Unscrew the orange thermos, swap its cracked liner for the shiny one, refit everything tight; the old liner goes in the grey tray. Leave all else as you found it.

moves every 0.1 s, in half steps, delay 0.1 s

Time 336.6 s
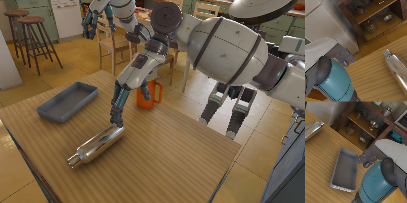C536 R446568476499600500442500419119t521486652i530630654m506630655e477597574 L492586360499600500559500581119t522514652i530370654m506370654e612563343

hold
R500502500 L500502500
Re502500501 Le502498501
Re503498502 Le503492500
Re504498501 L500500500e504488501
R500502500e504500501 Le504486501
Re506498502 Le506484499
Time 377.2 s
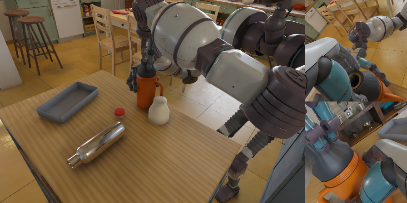C536 R500617440535541416408500462087t522508654i530618657m506613655e577663557 L502584437499600500506500400061t522483653i533402655m509401655e569555327

L500500503500604497500t500496500i500503500m500504500e438500593
L500502503498608496500t500495500i500505500m500505500e440492603
L500498503497586498500t500495500m500505500
L500498503497544498500t500496500i500505500m500505500
Lt500496500i500505500m500505500
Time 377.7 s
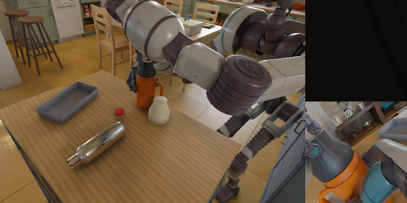C536 R500617440535540416408500462087t521508654i530618657m506613655e578662557 L502584438499600501423500436052t522479653i533406655m509406655e554558350

L501500498498502499500t500501500i500505500m500505500
Li500505500m501500500
Li500505500
L500500500t500498500i500501500m500502499
L500500500500492500500t501485498i500506498m499509497
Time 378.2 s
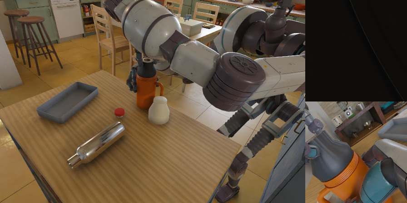C536 R500617440535541416408500462087t521508654i529618657m506613655e578662557 L502584437500600500422500437049t522480653i533412655m509408655e554558351

L500500500500454500500t502472495i499512497m499515496e524496455
L501500498499414502500t503463490i498518495m499518494
L501498496499394502500e559488402
L500498497502390501500t503464490i498518495m500519494e565476404
L498498499503396502500i498519495e566460415
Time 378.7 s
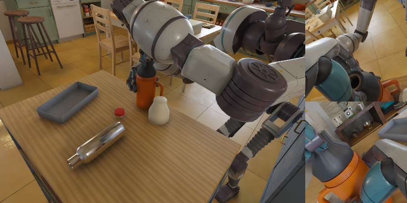C536 R500617440535541416408500462087t522508654i530618657m506613655e577663557 L502584438501600498473498404043t521476653i534413654m508410654e565554333

L498498499503404502500
L500498497502412504500e556436449
L501500498502418504500
L500498500500422503500e539424482
L498498499500424503500
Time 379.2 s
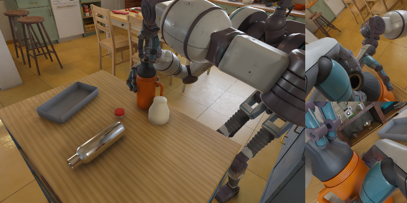C536 R500617440535541416408500462087t522508654i530618657m506613655e577662557 L502584438501600499547499412043t521476653i535414654m509410654e576541323

L498498499500424503500e524414511
L500498500499424502500e511432518
L500498500499420502500e485484524
L499498502499414502500e462522531
L497498500499408502500
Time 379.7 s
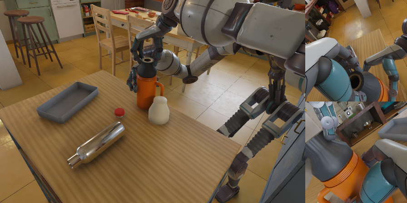C536 R500616440535541416408500462087t522508654i530618657m506613655e578662557 L502584438501600500593499463043t521476653i535414654m509411654e579526325

L499498502497402500500
L500498503496398502500
L500496503494392501500e452450607
L499496502496390499500t504464490e455452614
L499496502496390499500e467438620
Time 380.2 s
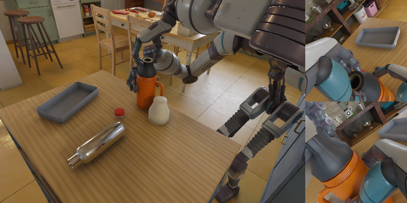C536 R500616440535541416408500462087t522508654i530618657m506613655e577662557 L501584438500600502586499550043t521476653i535414654m509410654e567521344

L500496500496390499500e483422625
L503496500496388499500
L503496500496388499500t503476495i498512498m499512497
L498496499498390499500t500494499i499503499m500503499e470514570
L498496499498404499500t500501500i500499500m500499500e486496559
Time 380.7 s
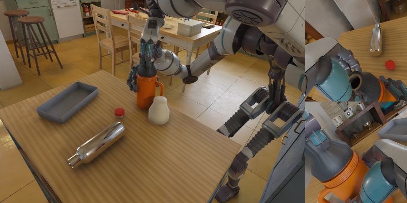C536 R500616440535541416408500462087t521508654i530618657m506613655e578662557 L501584438500600501502499600044t522476653i535413654m509410655e560511370

L502496501497444498500
Li500499500m500499500
L503496500498498499500t500500499
L501498498500512500500t500503500i500497500m500497500
L500500500500554500500t500506500i499492500m500493500e506502472
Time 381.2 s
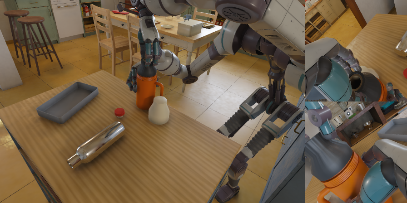C536 R500617440535541416408500462087t521508654i530618657m506613655e578662557 L501584438500600500459500591049t522479653i535411655m509408655e558511378

Rt503536496i499490502 L502502501500592500500t500506500i499490500m500493500e508512446
L502500501500608500500t500503500i499493500
L500500500500610500500t500499500
L500500500502610501500t500499500e538494413
L500500500502610501500t500499500
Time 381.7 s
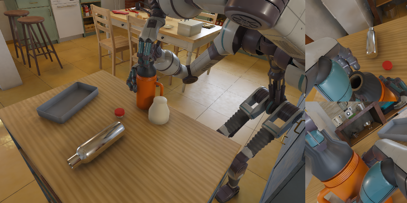C536 R500617440535541416408500462087t522508654i529618657m506613655e578662557 L501584438501600500533500594063t521484653i534401655m509401655e561512365

L503498500502610501500e545516394
L501500498503610500500
L501500498503608500500e546548389
L502502497504604501500
L501500498504596501500e539560412
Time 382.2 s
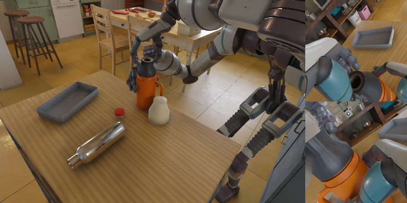C536 R500617440535541416408500462087t522508654i529618657m506613655e578662557 L502584438501600498599499513062t521483653i534401655m509401655e574521334

L500500497504588501500
L500500500503584500500
L500502497504580498500e511564458
L500502497504576498500
L498502499504576498500
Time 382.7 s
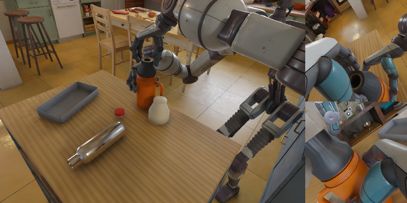C536 R500617440535541416408500462087t522508654i529618657m506613655e578662557 L502584438500600499579499439062t521483653i534401655m509401655e578536322

L500502500504578498500
L500502500502578497500e469572514
L500502500501582498500
L499502502501588498500e454554545
L499500502500594497500
